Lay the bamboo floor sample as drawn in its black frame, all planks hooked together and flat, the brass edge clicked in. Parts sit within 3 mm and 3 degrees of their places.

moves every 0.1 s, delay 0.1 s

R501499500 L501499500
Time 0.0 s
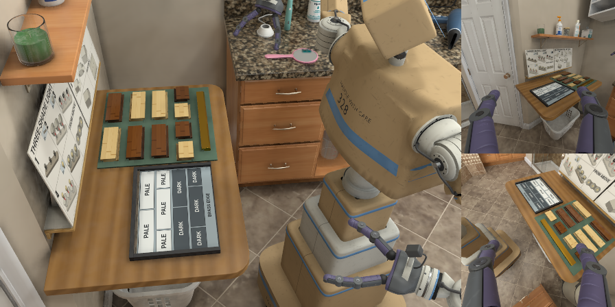C545 R523701582464573442411491544126t500426646i500574647e591680635 L559700379412507547547498588126t500575646i500426647e655725376

R501497500 L501497500
R501492501e505489499 L501492501e498494500
R500485501e509479498 L501485501e497488501
R501479501e508473498 L501478500e497481500
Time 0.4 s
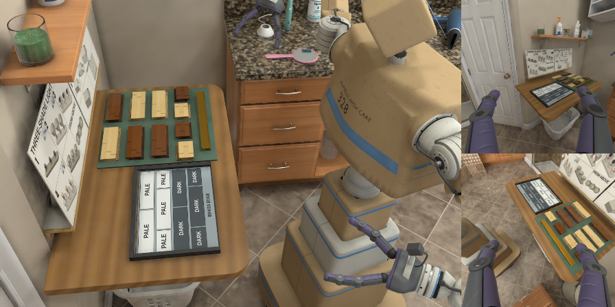C545 R523698582464573442411491544126t500426646i500574647e593676635 L559696379412507547547498588126t500575646i500426647e654722376

R501474500e506471498 L501473500e497478498
R501474500e504473499 L500474501e498479498
R501477500e503476499 L500477501e498480499
R501479501e503478499 L501479500e499481500
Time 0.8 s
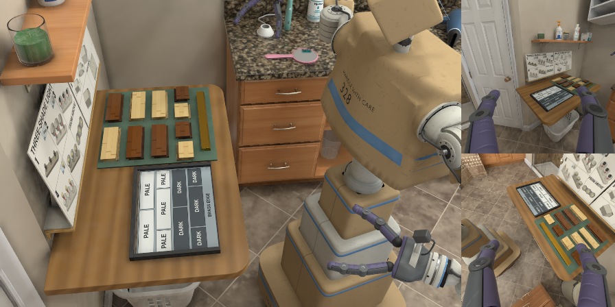C545 R523687582464573442411491544126t500426646i500574647e595664635 L559686379412507547547498588126t500575646i500426647e653713375

R501480501e503479499 L501480500e499482501
R501480500e503479499 L501480500e499481501
R500479500e503477499 L501479500e499480501
R500479501e503477499 L501479501e500480501
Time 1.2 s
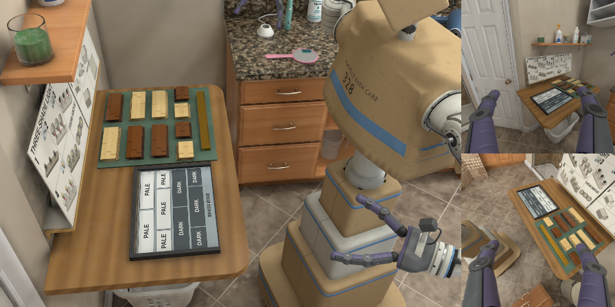C545 R523679582464573442411491544126t500426646i500574647e596654634 L559678379412507547547498588126t500575646i500426647e653705375

R501479501e503478499 L500479501e499480500
R501479500e503478499 L500478500e499480500
R501479500e503477499 L501479500e499480500
R501480500e504477499 L501480500e499481501
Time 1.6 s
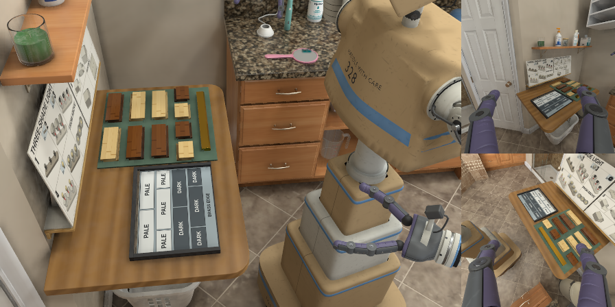C545 R523670582464573442411491544126t500426646i500574647e597645634 L559669379412507547547498588126t500575646i500426647e652696375

R501483500e504479499 L501483500e500482502
R500489501e504485499 L501489501e500488502
Re503492499 Le500495502
hold
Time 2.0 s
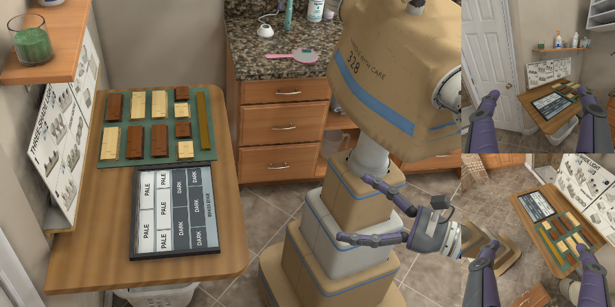C545 R523666582464573442411491544126t500426646i500574647e598638634 L559665379412507547547498588126t500575646i500426647e652691376

R501499500
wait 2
B501499502
B506494511
B513487526
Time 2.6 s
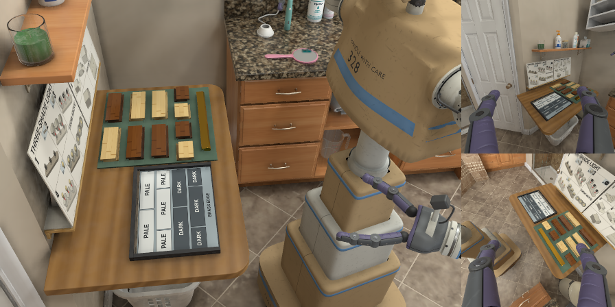C545 R522666582464573442411491544126t500426646i500574647e596638634 L560665379412507547547498588126t500575646i500426647e653691377

B521480541
B528474554
B534468564
B538465571
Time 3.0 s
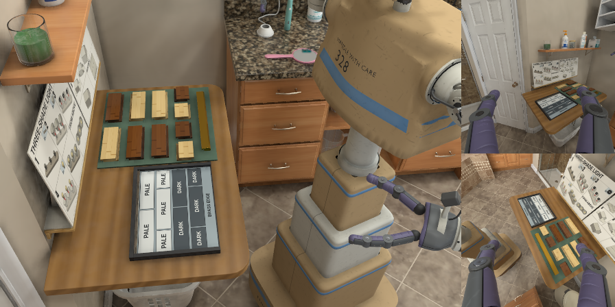C545 R500666574472573438406491532126t500426646i500574647e561638635 L564664378407507535535498594126t500575646i500426647e656691390

R499499500 B539465574
B539465574
B535468567
B531471560
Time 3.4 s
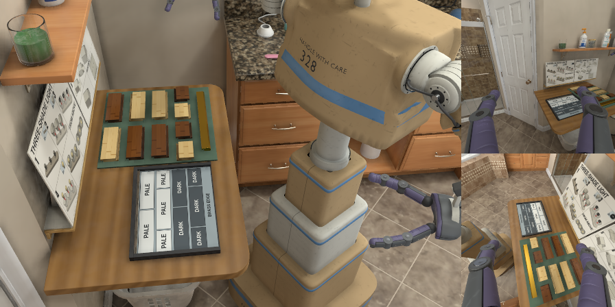C545 R465666556486573433401491511126t500426646i500574647e514638629 L569664378401507514514498599126t500575646i500426647e658691409

B525477547
B518483534
B509491518
hold
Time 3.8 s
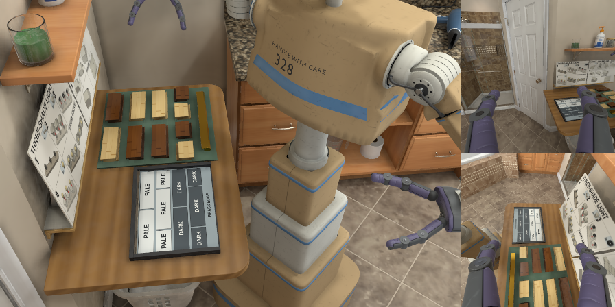C545 R447666542494573432400491499126t500426646i500574647e492638622 L572665378400507502502498600126t500575646i500426647e657691418

hold
hold
hold
hold
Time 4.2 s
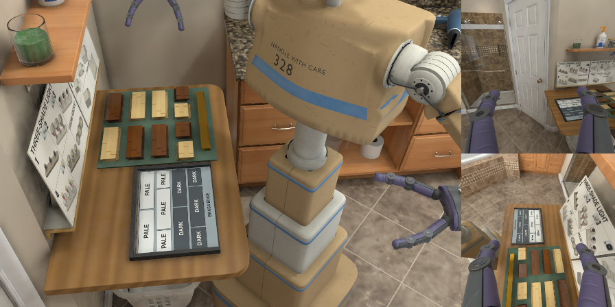C545 R448666542494573432400491498126t500426646i500574647e491638622 L574665378400507502501498600126t500575646i500426647e657691418

Rt500498499i500503499
Rt500490494i500510495
Rt500481488i500520489
Rt500477483i500524484
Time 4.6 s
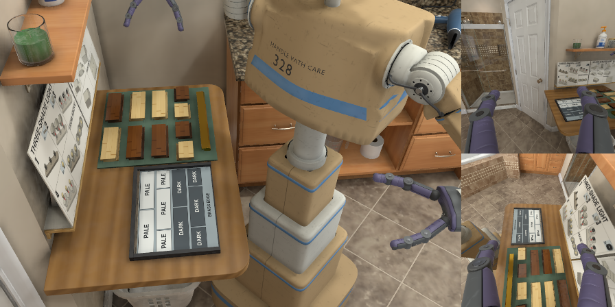C545 R447666542494573432400491498126t500419643i500579644e491638622 L573665378400507502501498600126t500575646i500426647e657691418

Rt500482485i500519486
Rt500491491i500511491
Rt500497497
hold
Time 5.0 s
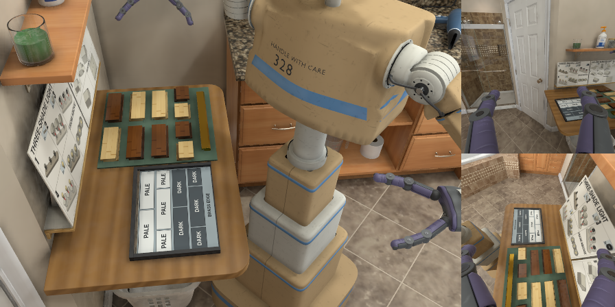C545 R447666542494573432400491498126t500399627i500601629e491638622 L573665378400507502501498600126t500575646i500426647e657691418

Rt500501501i500499501
R499504500501498501500t500502502i500496503
R496513499502494503500t500508506i500486510
R492527497504489505500t500503502i500495504
R488541495506483508500t500511507i500484509 L500499501
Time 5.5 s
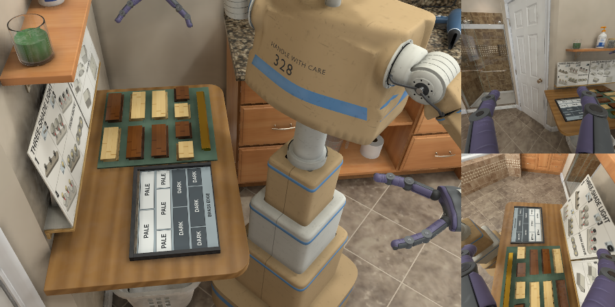C545 R446670541496574433401488492126t500403630i500594635e488638621 L573665378400507502501498600126t500575646i500426647e657691418

R485551494507480510500t500499499i500505496
R485553495508479511500t500497498
R487555496509479513500
R488554496509479514500
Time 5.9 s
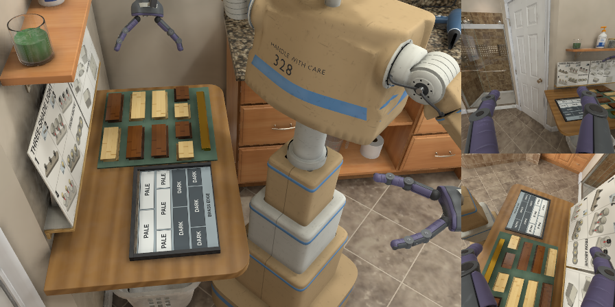C545 R440692539504581441410477462126t500404630i500596633e477638617 L573665378400507502501498600126t500575646i500426647e657691418

R488554497510479514500
R487555498511478514500
R486554499512478515500
R485554500512478516500
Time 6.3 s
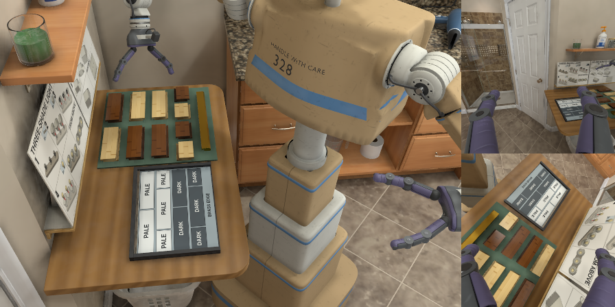C545 R435715537505589455432469433126t500402630i500598632e464641609 L573665378400507502501498600126t500575646i500426647e657691418

R485554501513478517500
R484553502514478518500
R482552501515478519500
R480553501516477519500
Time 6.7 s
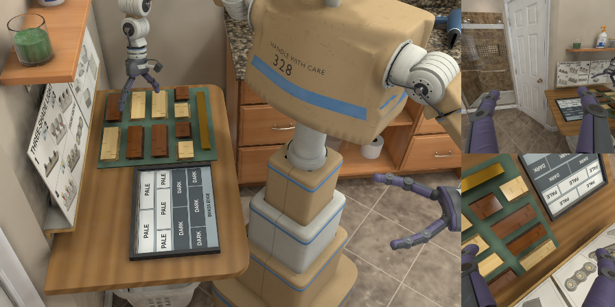C545 R427738538495596472465472410126t500402630i500598632e452649600 L573665378400507502501498600126t500575646i500426647e657691418

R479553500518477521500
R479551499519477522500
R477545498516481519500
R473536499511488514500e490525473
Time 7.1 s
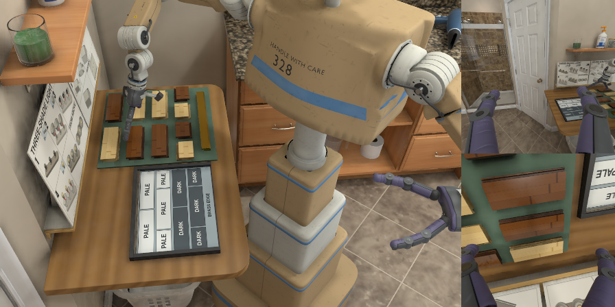C545 R418761538474596491504492400126t500402630i500598632e445663587 L573665378400507502501498600126t500575646i500426647e657691418

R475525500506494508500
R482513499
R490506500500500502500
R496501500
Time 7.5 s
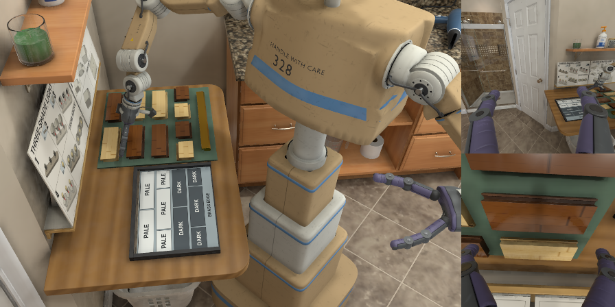C545 R408771538465594496512500401126t500402630i500598632e443668581 L573665378400507502501498600126t500575646i500426647e657691418

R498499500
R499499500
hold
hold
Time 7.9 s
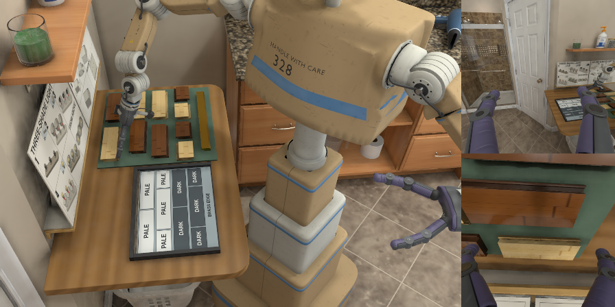C545 R407771537464593496512500401126t500402630i500598632e443668581 L573665378400507502501498600126t500575646i500426647e657691418

hold
hold
R501498501
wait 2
R499498500
R494500499
R488503498
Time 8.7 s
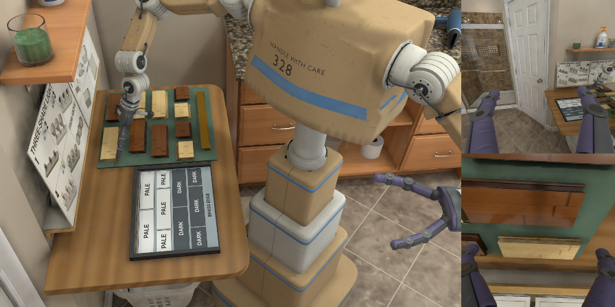C545 R406771537464593496512500401126t500402630i500598632e443668580 L573665378400507502501498600126t500575646i500426647e657691418

R485508498
R485511498499500500500
R489510499
R492508499
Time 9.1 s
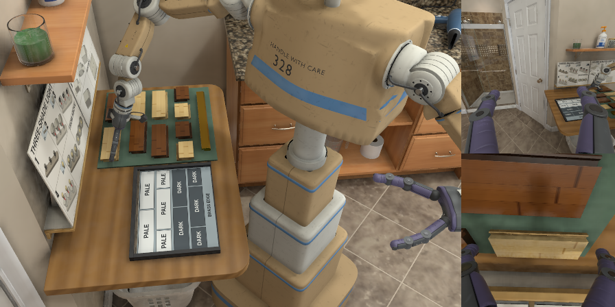C545 R400776536465593495512499401126t500402630i500598632e442672576 L573665378400507502501498600126t500575646i500426647e657691418

R496504500
hold
hold
hold
R501500501t500512510i500488508
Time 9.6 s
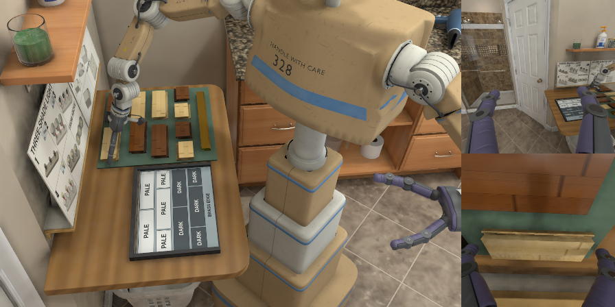C545 R399777536465593495512499401126t500402630i500598632e442673575 L573665378400507502501498600126t500575646i500426647e657691418

R501501501501501500500
Rt500512509
Rt500508505i500491505
Rt500508504i500484507
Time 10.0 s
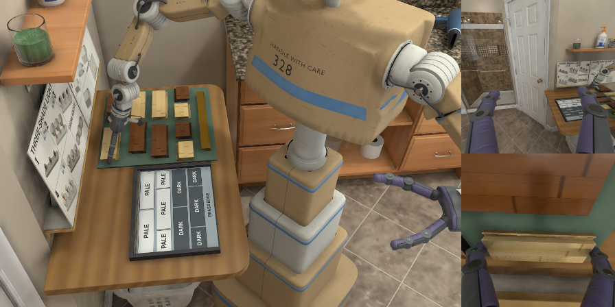C545 R399777536465593497511500401126t500413639i500587639e442673574 L573665378400507502501498600126t500575646i500426647e657691418

Rt500516507i500470511
Rt500525509i500458512
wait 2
R502492501
R505485501
R515480502
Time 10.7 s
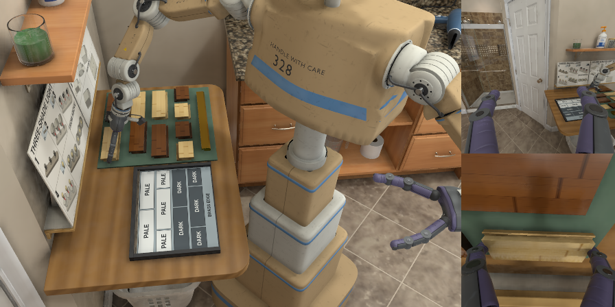C545 R400775536465593497511500401126t500414639i500586639e442671576 L573665378400507502501498600126t500575646i500426647e657691418

R526480499
R532485485
R534490470
R531494459
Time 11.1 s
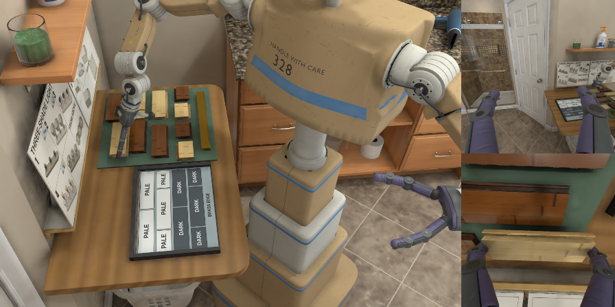C545 R412769530464593496511500401126t500414639i500586639e442670577 L573665378400507502501498600126t500575646i500426647e657691418

R528496454
R527497452
R526497454e496514454
R526497453e499513449
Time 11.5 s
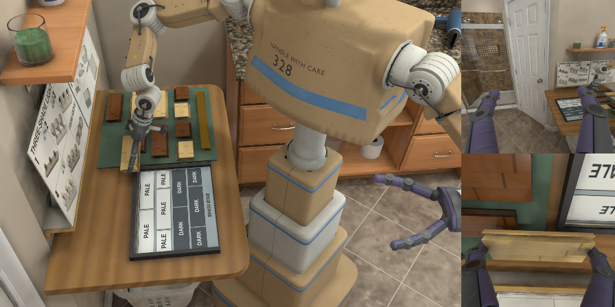C545 R424768510465593496511500401126t500414639i500586639e440676560 L573665378400507502501498600126t500575646i500426647e657691418

R525497455e503513449
R526499454e508513448
R526501454500499500500e510508446
R523504459e512504450
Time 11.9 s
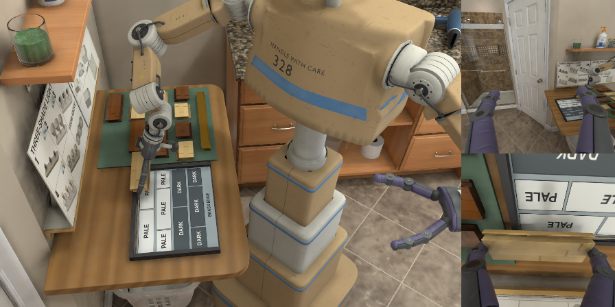C545 R434768490465594496511500401126t500414639i500586639e443681539 L573665377400507502501498600126t500575646i500426647e657691418

R519506466e513504459
R514505477
R508503489
R504502496
